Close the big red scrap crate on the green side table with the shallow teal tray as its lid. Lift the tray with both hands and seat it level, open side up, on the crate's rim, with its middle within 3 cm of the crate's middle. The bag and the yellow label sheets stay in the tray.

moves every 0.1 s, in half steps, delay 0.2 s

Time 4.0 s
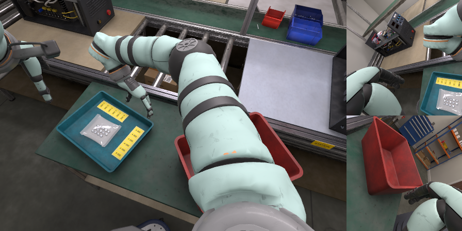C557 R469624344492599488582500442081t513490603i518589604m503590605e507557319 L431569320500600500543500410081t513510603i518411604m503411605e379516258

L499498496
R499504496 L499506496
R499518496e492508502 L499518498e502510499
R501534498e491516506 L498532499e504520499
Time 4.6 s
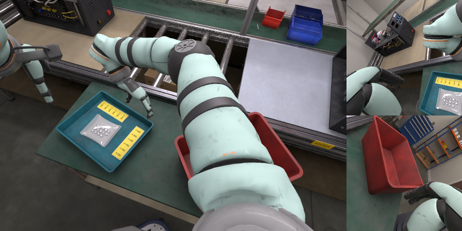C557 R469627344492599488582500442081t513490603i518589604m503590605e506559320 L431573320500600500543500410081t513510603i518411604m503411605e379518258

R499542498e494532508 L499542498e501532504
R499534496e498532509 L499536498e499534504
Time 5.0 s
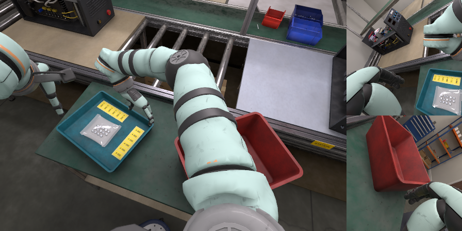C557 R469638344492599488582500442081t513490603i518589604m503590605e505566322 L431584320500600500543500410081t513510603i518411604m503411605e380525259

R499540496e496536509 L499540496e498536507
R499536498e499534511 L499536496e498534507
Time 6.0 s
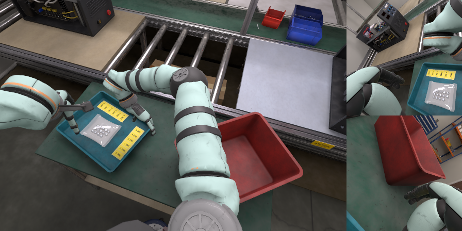C557 R469656344492599488582500442081t513490603i518589604m503590605e507579327 L431602320500600500543500410081t513510603i518411604m503411605e380537260

hold
L498500499
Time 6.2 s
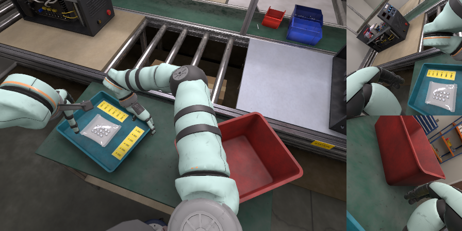C557 R470656344492599488582500442081t513490603i518589604m503590605e507579327 L432601320500600500543500410081t513510603i518411604m503411605e380537260

R497500497t500505501i500495501m500494500 L490508503500504500500t500495501i500505501m500506500
R494500493t500511501i500489501m500489500 L481520505501508502500t500489501i500511501m500511500
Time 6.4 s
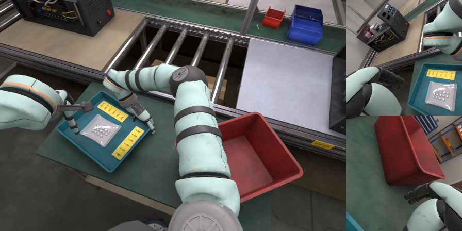C557 R470656344492599488582500442081t513490603i518589604m503590605e507579327 L432601320500600500543500410081t513510603i518411604m503411605e380537260

R489502490t500511501i500488501m500488500 L466534511501516504500t500489501i500512501m500512500
R487504489t500512500i500489500m500488500 L453550518502524506500t500488500i500511500m500512500
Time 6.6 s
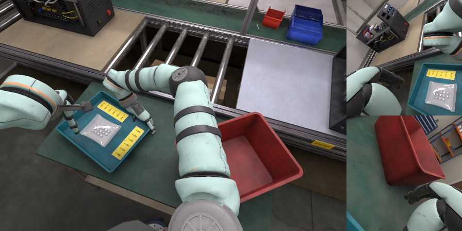C557 R469656344492599488582500442081t513492604i518586605m503586605e507580327 L430603321500600500541500409081t513508604i518414605m503414605e378539260

R484506488t500505500i500498500m500499500 L444564523502528506500t500496500i500502500m500501500
R484508488t500516500i500491500m500495500 L442572523502530508500t500484500i500509500m500505500
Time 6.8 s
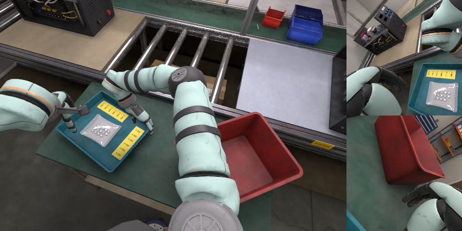C557 R468657343492599488582500442065t513500605i518577606m503578605e506580327 L426607323498600500534501406065t513500605i518423606m503422605e373545261

R484508488t500503500i500497500 L442574523502532508500t500497500i500503500
R487510489501500502500t500510500i500494500m500495500 L446576522502534508500t500490500i500505500
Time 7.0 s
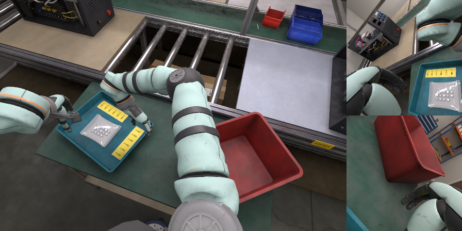C557 R466658342492599488582500442058t513505605i518575606m503576605e504581327 L420615326495600501524502403059t513496605i518425606m503424605e367552261

R489512488t500496500i500501500m500498500 L451576519502534508500t500504500i500499500
R489512488 L455576518502534508500
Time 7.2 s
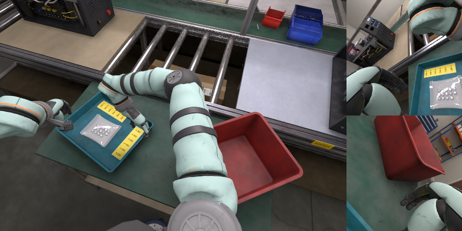C557 R464659341492599488582500442048t513511605i518570606m504573605e504582327 L413624329492600502511503401049t513490605i518430606m503427605e361560260

R489514490 L457576517502534508500
R491516490 L461576516502534508500
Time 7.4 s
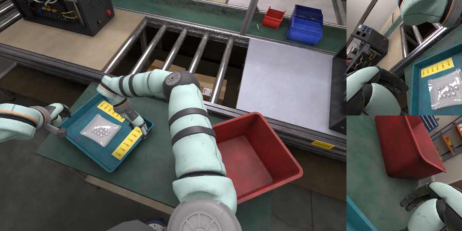C557 R463661340491599488582500443047t513511605i518570606m504571605e502584327 L408633331489599503498503400048t513489605i518430606m503428605e358568259

R492516492 L466576513502534508500
R492516494 L470576512503534510500e498544501
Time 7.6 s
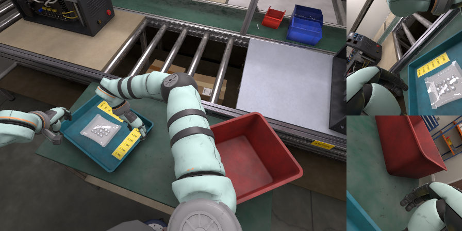C557 R462663339491599488582500442051t513508605i518571606m504571605e501585326 L403641333487599505484503401051t513492605i518429606m503428605e355574258

R494516493 L476572510502532508500
R496518493 L481568507502532508500
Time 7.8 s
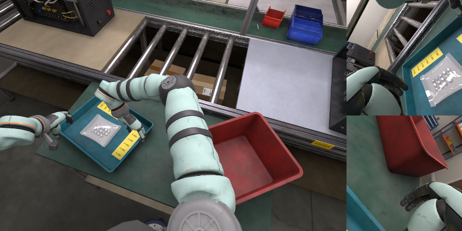C557 R461665338491599488582500442051t513507605i518571606m504571605e500587326 L398652335483598508468503405052t513493605i518429606m503428605e355579258

R497516495 L485560504502528508500
R497512497 L488552501502524506500
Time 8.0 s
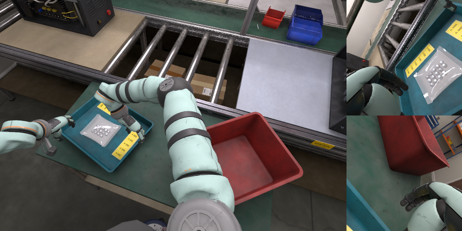C557 R460667338491599488582500442051t513507605i518571606m504571605e499589326 L397658336482598510460502409052t513493605i518429606m503428605e355583258

R499510496 L494540502501518504500
R501508496 L496528499501514502500
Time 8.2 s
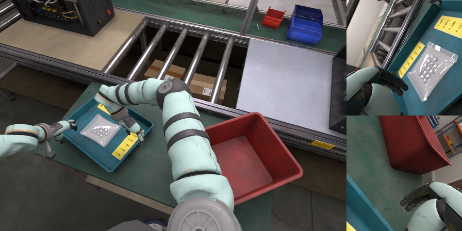C557 R460669338491599488582500442051t513507605i518571606m504571605e498590326 L395665337481597512450501413052t513493605i518429606m503428605e356586259

L499516498501508502500
R501500498 L499504498
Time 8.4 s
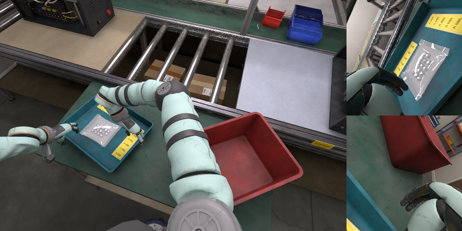C557 R459670338491599488582500442051t513507605i518571606m504571605e498591325 L394670338480597514444501417052t513493605i518429606m503428605e357588259

hold
L501496496500500500500
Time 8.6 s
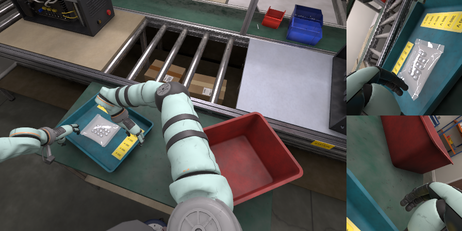C557 R459671338491599488582500442051t513507605i518571606m504571605e498591325 L394671338480597514443500418052t513493605i518429606m503428605e358588259

hold
L501498498
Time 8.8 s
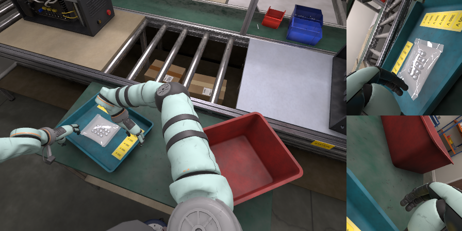C557 R459671338491599488582500442051t513507605i518571606m504571605e498591325 L394671338480597514442500418052t513493605i518429606m503428605e358588259

R501502498t500504500i500496500m500495500 L501504498t500497500i500504500m500505500
R502512499 L501514498
R502524499i500496500m500495500 L503526497t500497500i500504500m500505500
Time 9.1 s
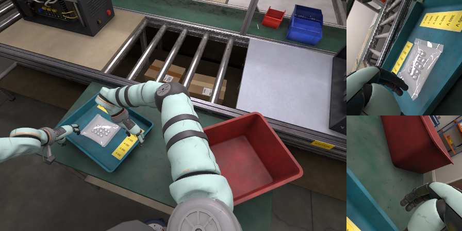C557 R459671338491599488582500442051t513507605i518571606m504571605e498591325 L394671338480597514442500418052t513493605i518429606m503428605e358589260

R501536498t500504500i500495500m500496500 L503536497t500496500i500505500m500505500
R501538498t500504500m500497500 L501536498
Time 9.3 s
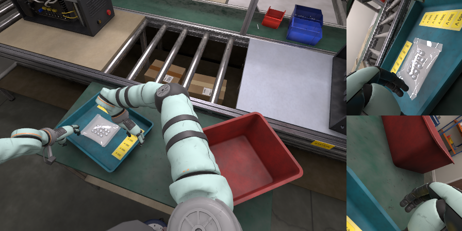C557 R460673338491599488582500442045t513510605i518568606m504567605e497593325 L394674338480597514443500418046t513491605i518432606m504432605e359591260

R499532498t500500499i500499500m500499500 L501532498t500496500m500502500
R501524498t500506499i500495499m500497499 L501524498t500498500i500503500m500501500
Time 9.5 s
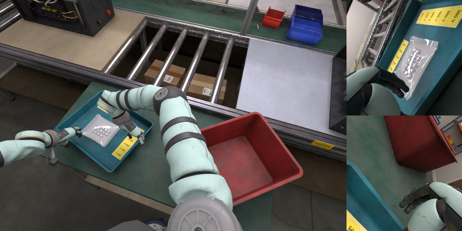C557 R460678338491599487582500442041t513512605i518565606m504565605e495597324 L394678338480597514443500418041t513489605i518435606m504435605e360595260

R501516498t500502500i500499500m500499500 L501516496t500493499i500505499m500502499
R501510498t500504500i500497500m500499500 L501508496t500498500i500500499m500501500
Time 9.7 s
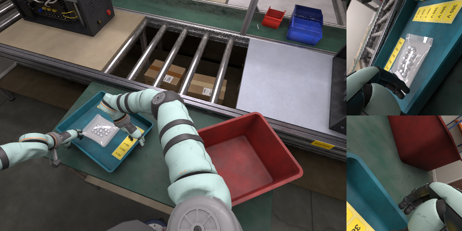C557 R460682338491599487582500442039t513513604i518564606m504564605e494599323 L394682338480597514443500418038t513487605i518436606m504436605e361597260

Rt500499500i500502500m500501500 Li500498500m500499500
hold
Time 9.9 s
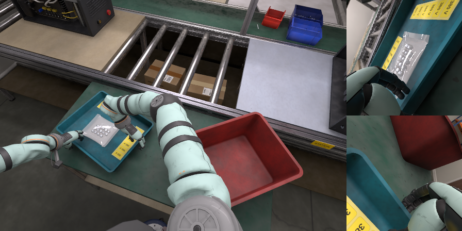C557 R460684338491599488582500442034t513516604i518562605m504563605e494600322 L394684338480597514442500418033t513484605i518439605m504437605e361598260

Lt500501500m500499500
hold
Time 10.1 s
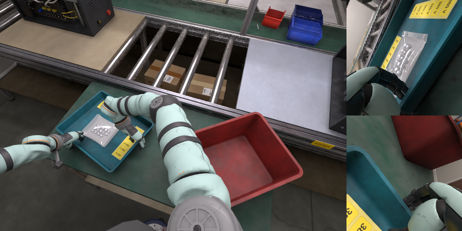C557 R460684338491599488582500442036t513515604i518563605m504564605e494600322 L394684338480597514442500418036t513484605i518437605m504436605e362598260

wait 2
L502496493
L502494493
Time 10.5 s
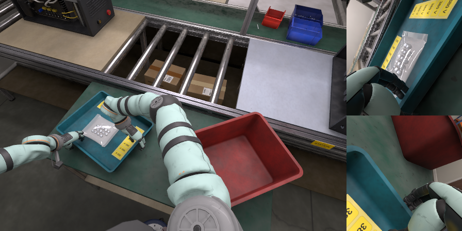C557 R460684338491599488582500442036t513515604i518564605m504564605e494600322 L394684338480597514443500418036t513485605i518436606m504436605e361598260

hold
hold
